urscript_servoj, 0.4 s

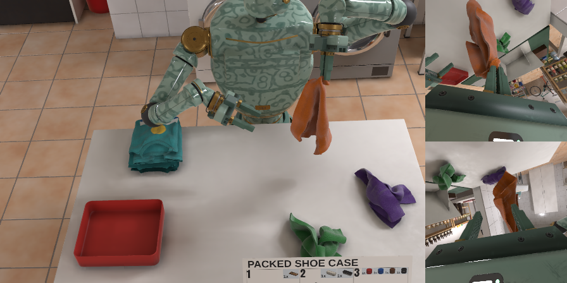R joints 61 34 -30 125 -122 78 152, 495 -36 237, 29 88 -38, -95 30 -1, 62. L joints 154 45 -92 107 141 -109 48, 494 182 410, 56 -10 -82, 67 64 37, 4. Torso joints 209. Base. Camera 1803 -31 1455, -70 -8 -71, -4 100 -8
servoj([1.0693, 0.5861, -0.5195, 2.1859, -2.1349, 1.3640, 2.6554]) # right
rq_move(110) # right
servoj([2.6869, 0.7920, -1.6130, 1.8756, 2.4600, -1.9102, 0.8385]) # left
rq_move(247) # left
set_torso([0.209])
set_base([0.000, 0.000, 0.0000])

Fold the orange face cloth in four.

servoj([1.1103, 0.5152, -0.5697, 2.2149, -2.3288, 1.3592, 2.8364]) # right
rq_move(128) # right
servoj([2.7020, 0.7076, -1.6405, 1.8077, 2.4571, -2.0058, 1.0486]) # left
rq_move(255) # left
set_base([0.000, 0.000, -0.0001])
